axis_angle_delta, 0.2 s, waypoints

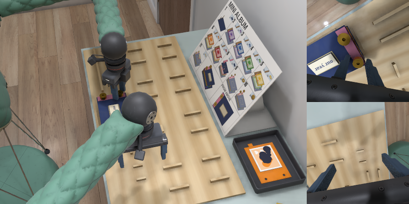R 503 -620 132, 0 0 -100, -99 17 0, 110. L 548 -274 67, 0 0 -100, 78 63 0, 37. Camera 290 -1255 1065, 25 64 -72, 92 -39 -2

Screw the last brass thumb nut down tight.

right position: 0.0 0.0 0.0
left position: 0.0 0.0 1.4; rotation: 0.12 0.12 0.99 0.5; gripper: 5.5
